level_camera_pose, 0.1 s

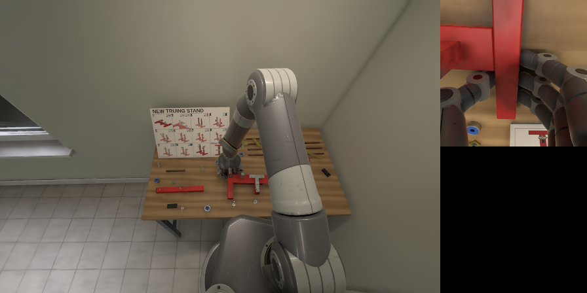R 48 955 464, 1 100 -1, -100 1 4, 24, tips 0 -33 177, 30 14 176, 0 14 175, -30 15 175. Base. Camera 981, 0 83 55, 100 0 0
R512739366501600499400501504024t500500500i500500500m500500500r500500500 B500500500

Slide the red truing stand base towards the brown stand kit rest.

R509739367500600500400500503009t500532488i500494497m500494498r500494498
